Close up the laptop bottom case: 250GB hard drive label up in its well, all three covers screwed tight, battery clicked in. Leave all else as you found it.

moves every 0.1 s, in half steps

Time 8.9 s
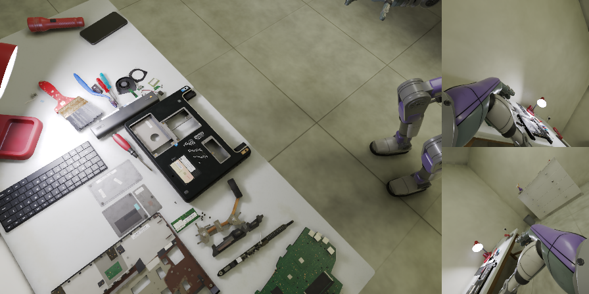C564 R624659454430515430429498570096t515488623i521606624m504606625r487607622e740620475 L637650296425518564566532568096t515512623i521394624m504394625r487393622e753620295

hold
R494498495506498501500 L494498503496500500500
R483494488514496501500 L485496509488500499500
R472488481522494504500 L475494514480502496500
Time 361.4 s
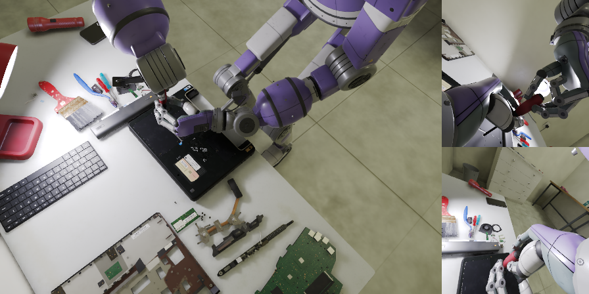C564 R476661366500600497493503600012t518534624i525563625m506560625r490543556e451586403 L474673366421502561561505579010t516470625i521444626m504445625r490466600e589644379

R500502500t499520492i497487496m499491496 Li500502499
R500504500t500507498i499496499m500497499 Li500503499
R500504500498498502500t500499500i501500500m500501500 Li500503498
Rt500499500i500501500
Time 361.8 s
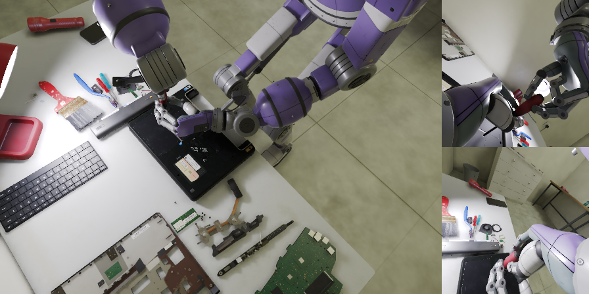C564 R476661366500600497493503600013t517534624i524564625m506560625r490543556e451586403 L474673366421502561561505579010t516470625i521446625m504445625r490466600e589644379

R500502500500498500500t500498500i500502500m500502500 Li500503499
Rt500498500i500502500m500503500
R500502500500498500500t500494500i500506500m500507500r500499502
R498500500t499489500i500510500m501513500r500499505 Li499502500
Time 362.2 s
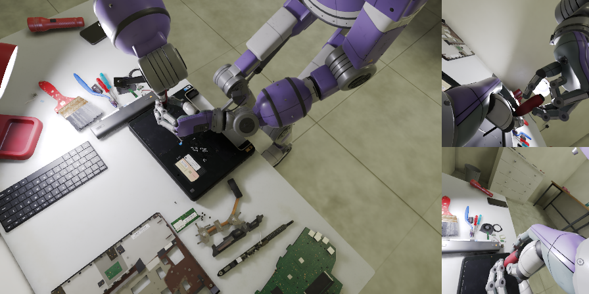C564 R476661366499600497491503600019t517531624i525566625m506563625r490543556e451586403 L474673366421502561561505579009t516470625i521447625m504445625r490466600e589644379

R496492502500498500500i499507500m501513500r500499505 Li499500501
R496486502t499494500i499502500m500506500r500499506e496480500 Lt501499499i499498501
R496488502t499498500m500500501r500499505e496480498
Rr500499504 Li501499500
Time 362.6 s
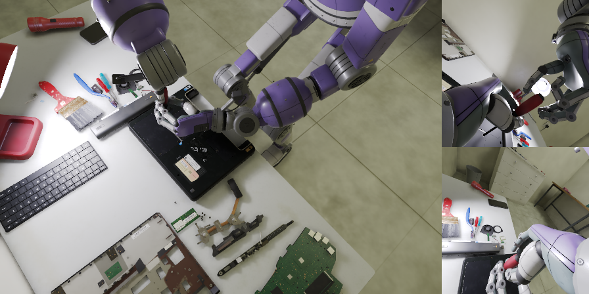C564 R475659367499600496490504599039t516521624i524574625m507576625r490541562e451583403 L474673366421502561561505579009t516470624i520446626m504445625r490466600e589644379

Rm500498500
Rr500500501
Rr500500501
hold
Lt500501501
hold
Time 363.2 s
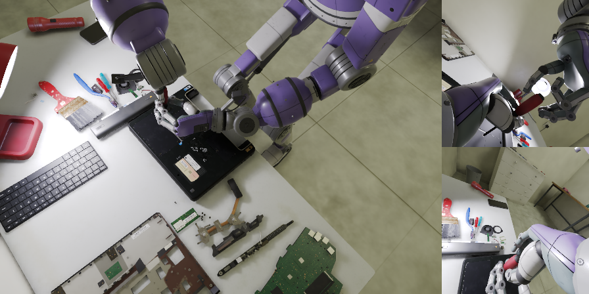C564 R475659367499600496490503599038t515520624i524573625m507573625r490540566e451583403 L474673366421502561561505579010t516470624i521446626m504445625r490466600e589644379

Rt500502500i500497500m500497500
R502502496t500507500i500492500m500492500
R503502494t500511500i500488500m500488500
R503504494t500510500i500489500m500489500
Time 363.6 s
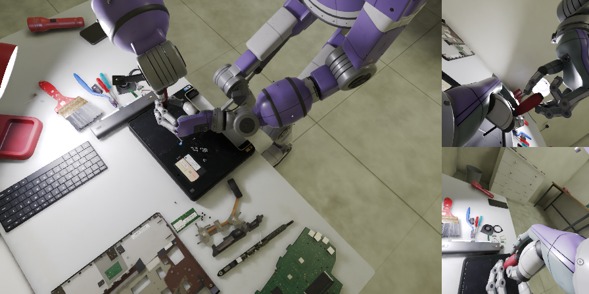C564 R475659366499600496490503599020t515528624i524564626m507564625r490540566e451583402 L474673366421502561561505579010t516470625i521445626m504445625r490466600e589644379

R502504496500502500500t500508500i500494500m500495500
R500504498t500504499i499497499m500497499 Li500501499
R500506498500502500500t501516495i498492497m499492496r500500498 Lr501500500
R500508500t503528488i497486494m499486493r500500497 Li499502498r501500499
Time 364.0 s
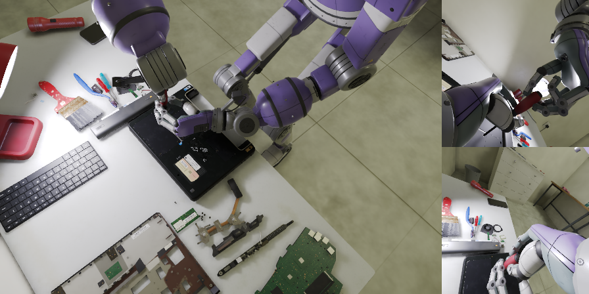C564 R476660365499600497491503600015t515531624i523561625m506561625r490540565e451584402 L474673366421502561561505579010t516470625i521445625m504445625r490466599e589644379

R500508500t505537481i497481492m499482490 Lr501499499
R500508500500502500500t506538480i497480491m499481490r500500497 Li499502499
R500508500r500500497 Li500502500
R502508500 Li500504500r499500501
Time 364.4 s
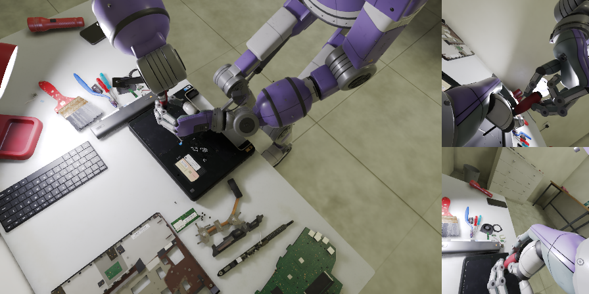C564 R476660365499600497492503600012t515533623i525561625m506561625r490540562e452584401 L474673366421502561561505579010t516470625i520446625m504445625r491465598e589644379

Rt505535482r500501497 Li501506500
Rt505533483
Rt505531485i495480492m500483491r500501497 Li501504499
Rt505530486i495481492r500501497 Li500501499
